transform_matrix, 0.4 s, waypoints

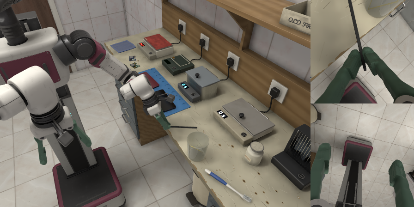R 524 52 326, 0 0 -100, 0 -100 0, 100. L 384 421 90, 39 29 -87, 86 -45 24, 3. Camera 974 120 808, -68 30 -67, 44 89 -5
right matrix: 1.000 0.000 0.000 0.524 0.000 -1.000 0.000 0.052 0.000 0.000 -1.000 0.326; gripper: 0.100
left matrix: 0.322 0.861 0.394 0.384 0.847 -0.448 0.285 0.421 0.422 0.242 -0.873 0.090; gripper: 0.003

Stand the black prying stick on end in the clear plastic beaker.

right matrix: 1.000 0.000 0.000 0.525 0.000 -1.000 0.000 0.052 0.000 0.000 -1.000 0.326
left matrix: 0.026 0.955 0.296 0.404 0.986 -0.073 0.149 0.429 0.164 0.288 -0.943 0.138; gripper: 0.000
